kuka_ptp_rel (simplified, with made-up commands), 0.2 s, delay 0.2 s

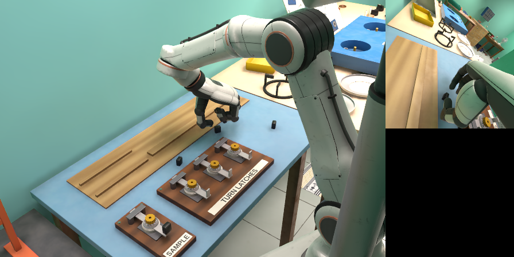R joints -14 24 96 -63 91 94, 613 -4 29, 0 0 -100, -6 -100 0, 15, tips 24 41 155, 25 93 157, 9 62 106, -14 57 94, -30 56 85. Torso joints 359. Base. Camera -288 490 736, 75 -34 -57, -44 -90 -4

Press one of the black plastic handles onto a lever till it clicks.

PTP_REL {A1 0.00, A2 0.32, A3 0.29, A4 0.17, A5 -0.64, A6 0.63}
GRIP(14.5)
